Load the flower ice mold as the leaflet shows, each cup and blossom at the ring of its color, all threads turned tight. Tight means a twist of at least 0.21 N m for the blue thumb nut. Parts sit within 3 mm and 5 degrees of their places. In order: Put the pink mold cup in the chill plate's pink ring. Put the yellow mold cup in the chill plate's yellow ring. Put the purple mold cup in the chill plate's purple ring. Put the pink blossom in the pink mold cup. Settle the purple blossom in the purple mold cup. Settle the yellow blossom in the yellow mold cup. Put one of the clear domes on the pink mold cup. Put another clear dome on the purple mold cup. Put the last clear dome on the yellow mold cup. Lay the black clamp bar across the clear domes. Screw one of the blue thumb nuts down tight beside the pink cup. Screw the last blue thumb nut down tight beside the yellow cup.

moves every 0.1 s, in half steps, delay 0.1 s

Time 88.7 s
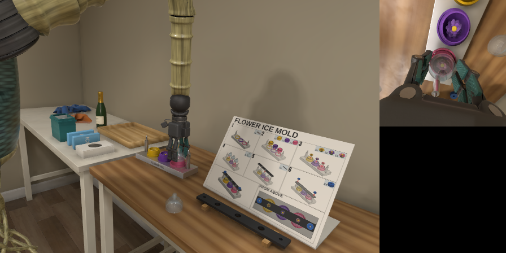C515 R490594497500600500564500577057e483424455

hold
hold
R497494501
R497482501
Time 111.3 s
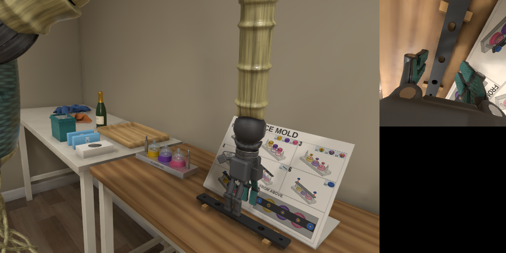C515 R540597411500600500570500571061e520424386

R490522501500498500500
R494526501
R499524502
R498520499
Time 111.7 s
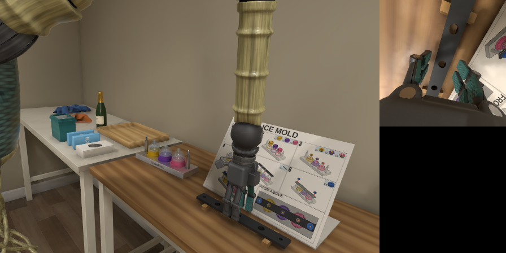C515 R539602412500600500570500572061e521426389

R498512499
R497506501
hold
hold
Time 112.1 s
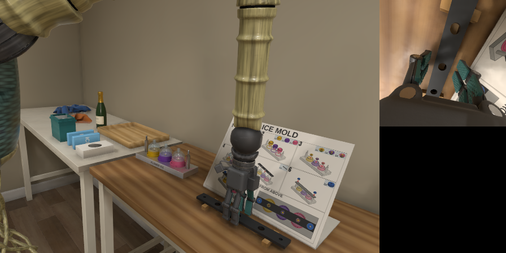C515 R539604412500600500570500572061e522429391

hold
R500498500500500500467
hold
hold
hold
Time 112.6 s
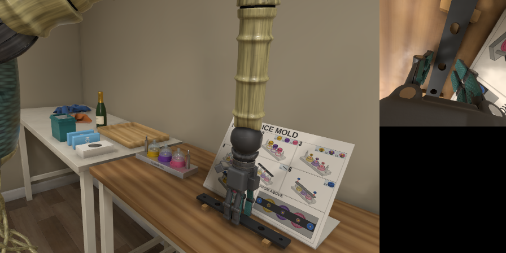C515 R539604412500600500570500572038e522429390

hold
hold
R498492499
R498478499
R494464506
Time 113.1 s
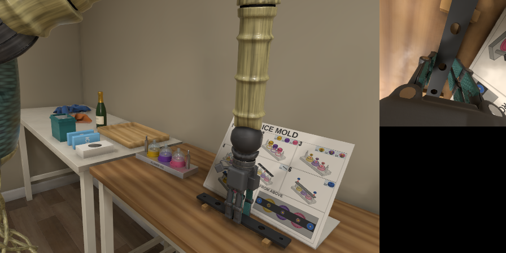C515 R539602412500600500570500572038e521428389

R487454513
R479452530
R468454548
R454458566
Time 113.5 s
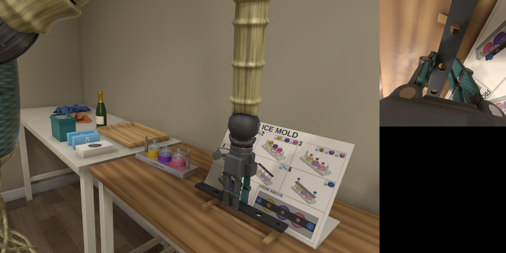C515 R535593417500600500570500572038e516419392

R447460578
R441464583
R440470585
R438474584
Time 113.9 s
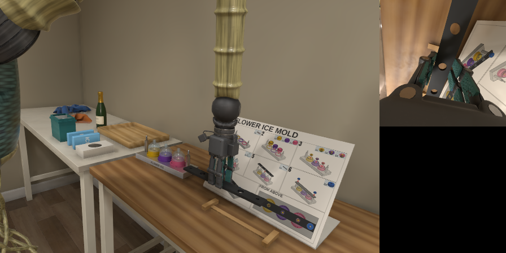C515 R523586435500600500570500571038e507412407

R438478584500498500500
R440480585500496500500
R436482587502496501500
R437482586502496501500
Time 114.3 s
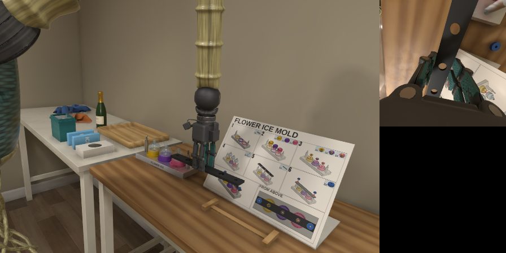C515 R510581453500600499568500573038e497408423

R440480585502496501500
R443480587502494501500
R445480588502494501500
R444480590500496500500
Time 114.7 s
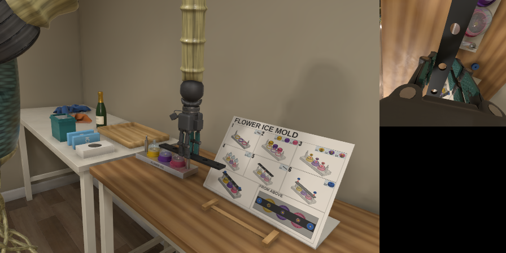C515 R498578471500600500566500575038e488406434

R444480590500496500500
R444484590
R445488588502498501500
R449496582
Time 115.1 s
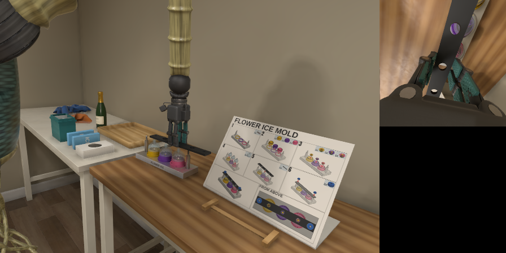C515 R486574491500600499564500577038e479406444

R454500575
R460504565
R464506553
R472508541
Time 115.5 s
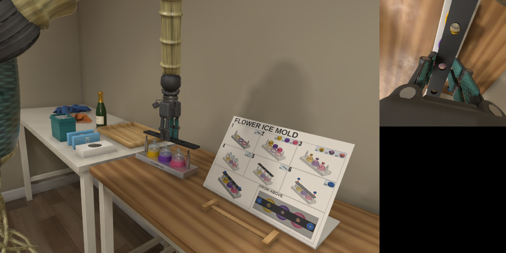C515 R478575504500600500564500577038e474409450

R481512531
R488512519
R495510508
R499508502
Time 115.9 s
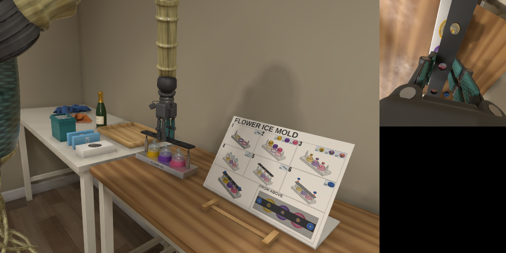C515 R474577510500600500564500577038e471412456

hold
hold
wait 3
R499498497
hold
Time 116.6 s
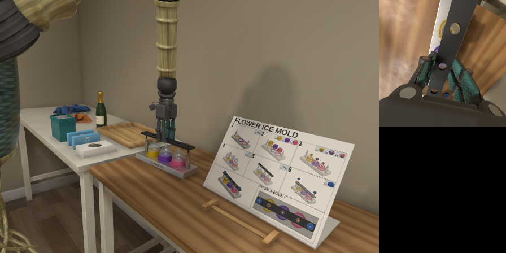C515 R475578509500600500564500577038e471413456

hold
R500500500
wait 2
R500504500
R500508500
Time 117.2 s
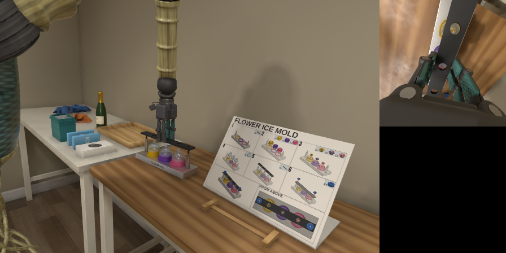C515 R475579509500600500564500577038e471413457

R499510502
R499508502
R500508500
R498510499
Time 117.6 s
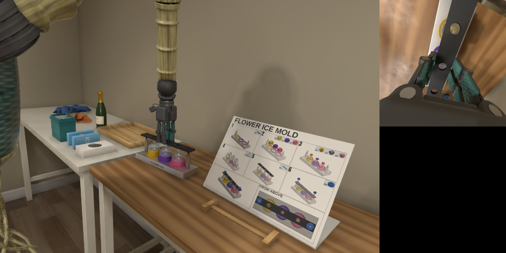C515 R475581510500600500564500577038e471415458

R498510499
R500510500
R500510500
R498510499
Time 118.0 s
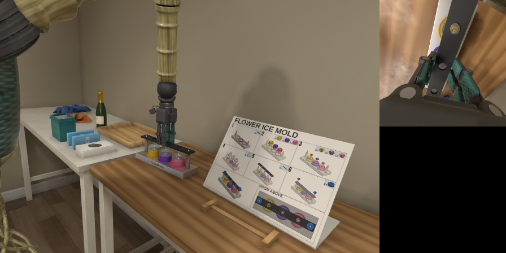C515 R475584510500600500564500577038e472417459

R498508499
R500508500
R499510502
R499512502
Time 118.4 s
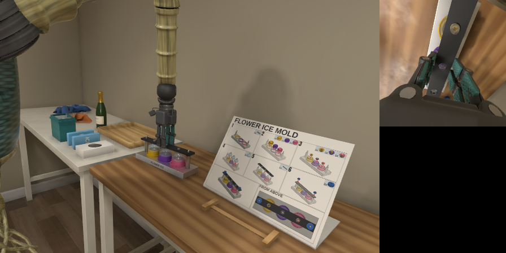C515 R475585509501600499564500577038e470418461

R500510500
hold
hold
R497498501500500500500
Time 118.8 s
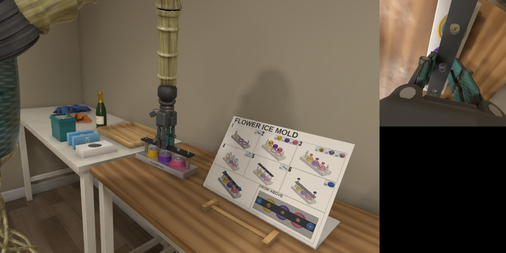C515 R475586509499600500564500577038e472419460

hold
hold
R500500500
hold
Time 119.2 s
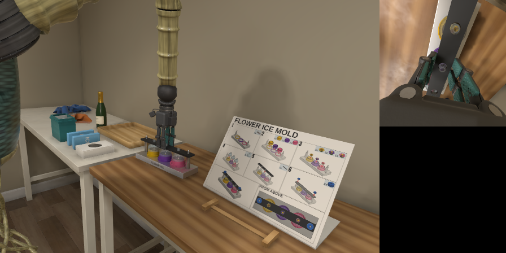C515 R475586510499600500564500577038e472419460

R500500500500500500518
hold
hold
hold
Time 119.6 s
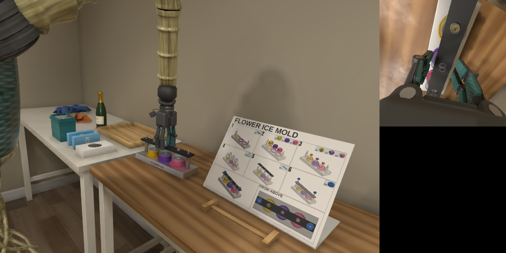C515 R475586510499600500564500577056e473419460

R500492500
R500480500
R506470501499500497500
R519466507
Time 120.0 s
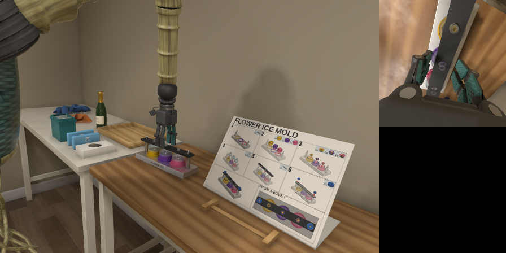C515 R475583510500600500564500577056e472416459

R538468514
R563478523
R585488527
R597498525
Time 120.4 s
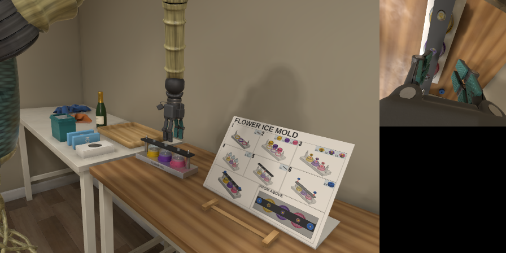C515 R488578514500600500564500577056e480417453

R604506518
R606516504
R605526494
R603536493
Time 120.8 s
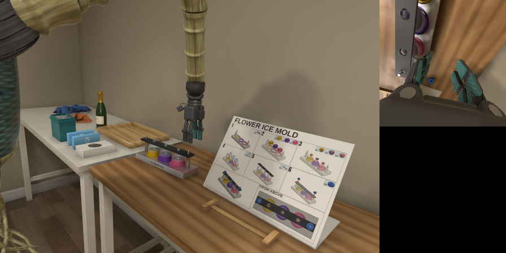C515 R510581516500600500564500577056e494427447

R604538492
R603534486
R604524477
R601516466
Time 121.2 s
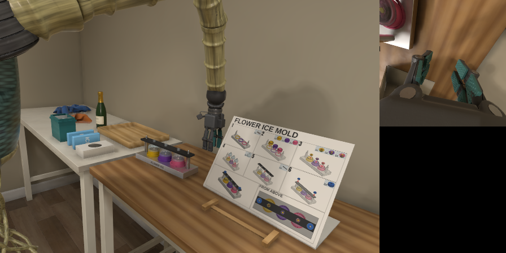C515 R533588513500600500564500577056e505439440

R599508458
R598506453
R597502450
R596502444
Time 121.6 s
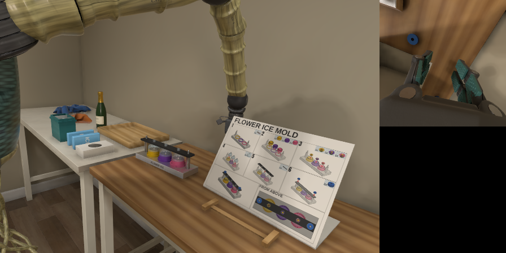C515 R555590503500600500564500577056e515446430

R596502444
R594504443
R590504446
R585508447
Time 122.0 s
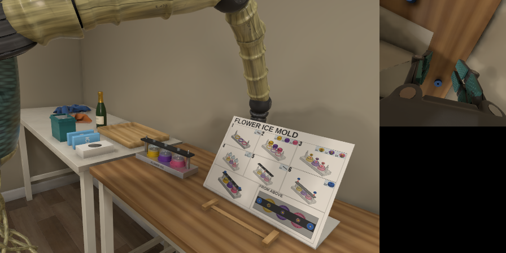C515 R575591491500600500564500577056e522453420

R575510452
R563512459
R549518467
R533522478
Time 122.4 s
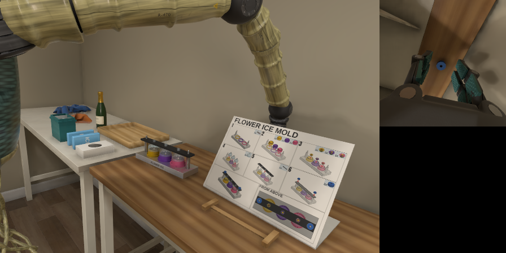C515 R590594482500600500564500577056e526460414

R517524487
R506518494
R500510500
R497502501
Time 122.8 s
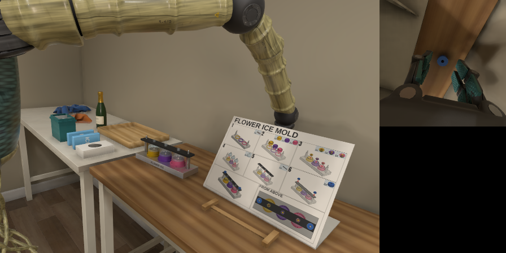C515 R592599480500600500564500577056e527465414

hold
hold
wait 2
R499498502
hold
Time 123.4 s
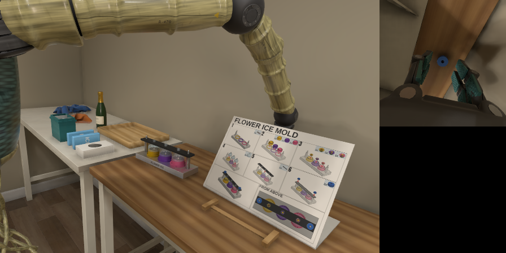C515 R592599480500600500564500577056e527464414

hold
R497498501
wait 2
R498512499500500500486
R498526499
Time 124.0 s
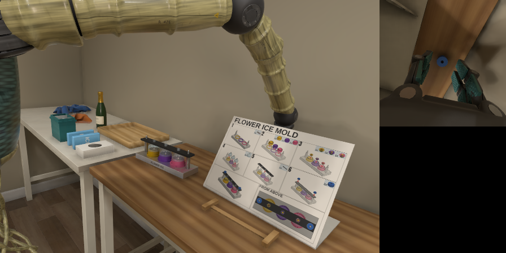C515 R592600481500600500564500577054e527465414

R498534499
R500530500
R500520500
R498510499
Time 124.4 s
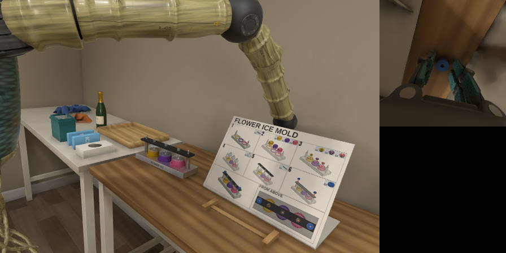C515 R592606480500600500564500577042e527470416

R497502501
R497500501
hold
hold
R498498499500500500478
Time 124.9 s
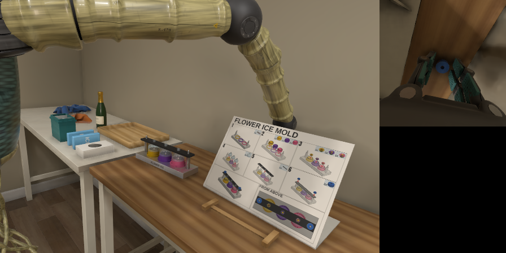C515 R592607480500600500564500577042e527471416

hold
hold
hold
R497496501
R497484501e501490494
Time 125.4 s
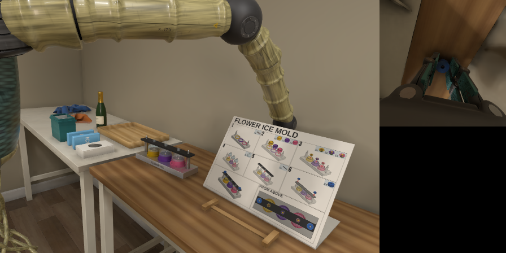C515 R592607480500600500564500577027e527471416

R497470501498500499490e501480491
R488462509
R472462518
R452466531
